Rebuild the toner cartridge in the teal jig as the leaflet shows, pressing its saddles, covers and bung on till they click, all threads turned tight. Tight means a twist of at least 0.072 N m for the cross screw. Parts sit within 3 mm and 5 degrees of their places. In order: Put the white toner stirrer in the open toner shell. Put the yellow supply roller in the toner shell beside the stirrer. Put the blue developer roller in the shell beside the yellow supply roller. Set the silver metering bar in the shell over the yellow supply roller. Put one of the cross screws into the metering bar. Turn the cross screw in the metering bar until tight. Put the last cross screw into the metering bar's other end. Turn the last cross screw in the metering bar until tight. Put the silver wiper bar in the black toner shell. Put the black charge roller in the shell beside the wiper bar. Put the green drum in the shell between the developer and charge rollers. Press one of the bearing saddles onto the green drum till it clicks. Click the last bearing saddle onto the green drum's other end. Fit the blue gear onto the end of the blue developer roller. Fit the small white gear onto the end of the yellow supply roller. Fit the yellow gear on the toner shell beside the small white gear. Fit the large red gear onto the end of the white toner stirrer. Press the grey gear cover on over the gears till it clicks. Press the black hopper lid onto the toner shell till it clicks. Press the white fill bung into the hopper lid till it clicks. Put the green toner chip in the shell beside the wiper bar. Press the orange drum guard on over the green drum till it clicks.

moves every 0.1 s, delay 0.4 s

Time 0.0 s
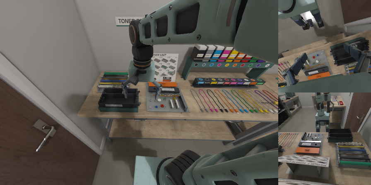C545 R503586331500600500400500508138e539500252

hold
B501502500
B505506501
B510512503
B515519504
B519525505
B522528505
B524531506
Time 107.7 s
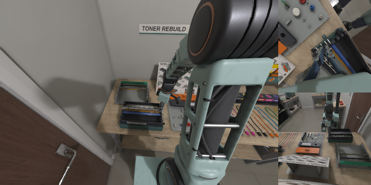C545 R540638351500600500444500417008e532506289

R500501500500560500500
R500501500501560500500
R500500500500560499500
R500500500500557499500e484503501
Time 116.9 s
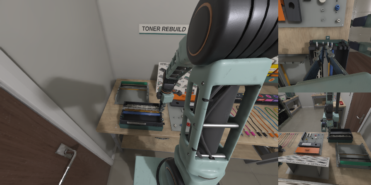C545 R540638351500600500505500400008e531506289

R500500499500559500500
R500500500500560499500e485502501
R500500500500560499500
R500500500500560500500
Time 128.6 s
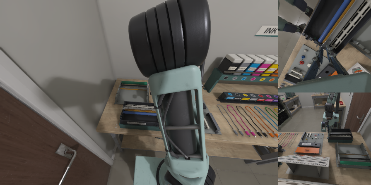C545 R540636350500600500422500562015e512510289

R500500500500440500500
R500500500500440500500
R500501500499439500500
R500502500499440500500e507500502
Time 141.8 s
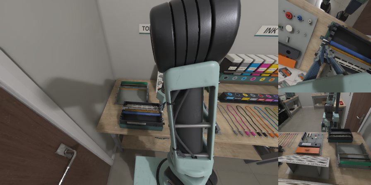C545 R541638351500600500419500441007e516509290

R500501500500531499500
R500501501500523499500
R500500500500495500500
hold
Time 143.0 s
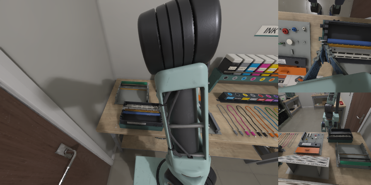C545 R540638351500600500403500478007e513510290

R501503500500544500500
R500503500500544499500
R500503500500541499500
R500503500500527500500
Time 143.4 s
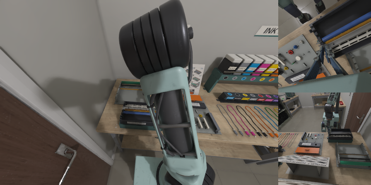C545 R540638351499600500408499539007e507513292

hold
hold
R500500500500500500500
hold
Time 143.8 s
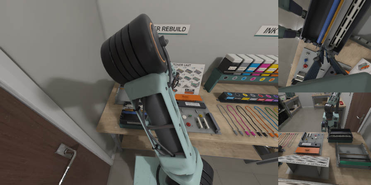C545 R541638351500600500445500584007e499517293

hold
hold
R500500500500500500510
R500500500500500500508
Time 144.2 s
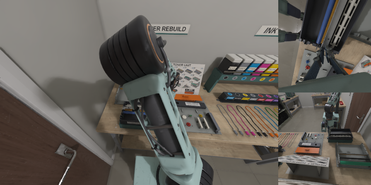C545 R541638351500600500448500586007e498517293

hold
R500501500
R500500500
R500492500
R499483501
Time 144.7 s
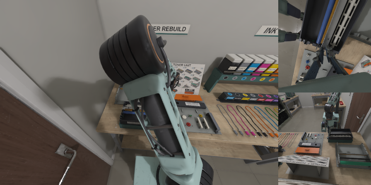C545 R541638351500600501448499586015e498517293

R496479505500495500500
R492483511499489500511
R486491520499481500500
R481500526500473500500
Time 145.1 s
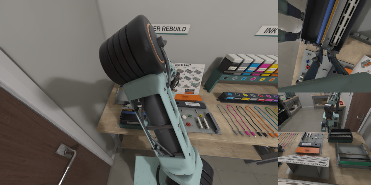C545 R541637351500600500449500586015e498517292

R478504531500468500500e498509516
R477505532500467500500e496511518
R476506533500466500500e498511519
R477505533501466501500e500511519
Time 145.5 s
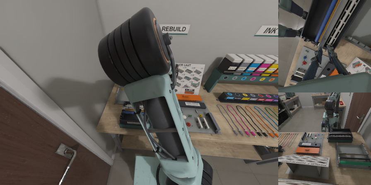C545 R537630356500600500435500576026e499515290

R477505534501466501500e501512519
R476505533501466501500e501513519
R476505533501466500500
R476505533501466500500
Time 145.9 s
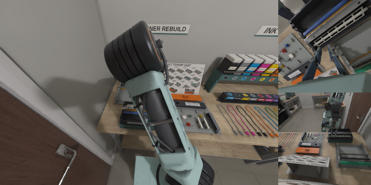C545 R527632369501600499407501536026e498520298

R476506534500466501500
R477506533500466501500
R477505533501466501500
R476505533501466501500
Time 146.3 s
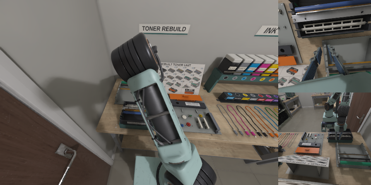C545 R517634384500600499401500486026e498526307

R476505534501466500500e501527523
R476506534501466500500e502530523
R476506532501466501500e505532524
R477505532501467501500
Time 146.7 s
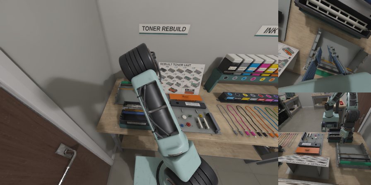C545 R507636398500600499421499439026e500535317

R481504526501473501500
R486503519500481501500
R492501511501490501500
R497501505501497500500
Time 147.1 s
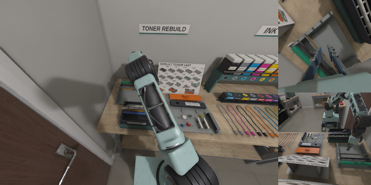C545 R497639412500600499462499408026e502548328

hold
hold
R500506500500500501488
R500512499
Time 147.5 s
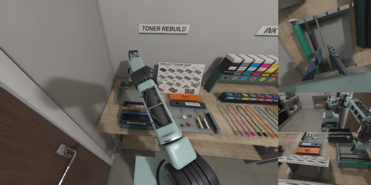C545 R490640421500600499491499400026e505561335

R500515499501500501500
R499513499
R500507499
hold
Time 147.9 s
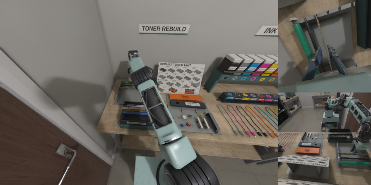C545 R490641421500600500491500400026e505561335

hold
R500500500500500500486
hold
hold
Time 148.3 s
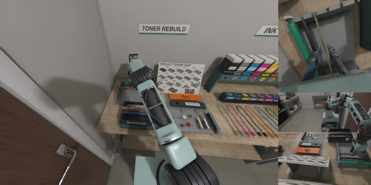C545 R490646421499600500491500400024e504561335

hold
hold
hold
hold
